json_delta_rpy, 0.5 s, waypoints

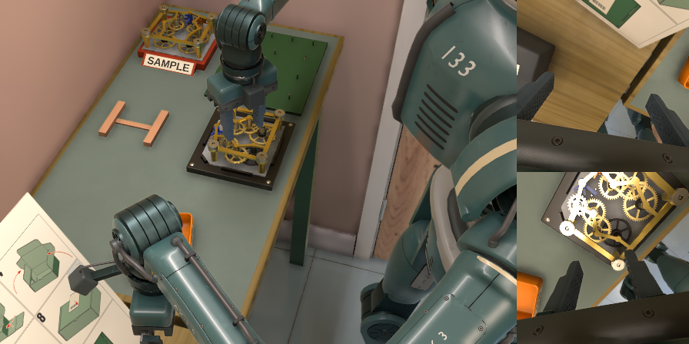R 369 -208 114, -1 -1 -100, -82 -57 2, 51. L 456 205 137, 0 0 -100, 0 -100 0, 110. Base. Camera 331 665 940, 1 -68 -73, -100 -3 1

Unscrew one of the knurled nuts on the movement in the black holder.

{"right": {"position": {"x": -33.5, "y": 21.2, "z": -22.4}, "rotation": {"roll": 0.0, "pitch": -0.1, "yaw": -28.5}, "grip": 0.25}, "left": {"position": {"x": 0.0, "y": -0.2, "z": -0.2}}, "base": {"forward": 0.9, "left": 0.5, "turn_left": 0.0}}
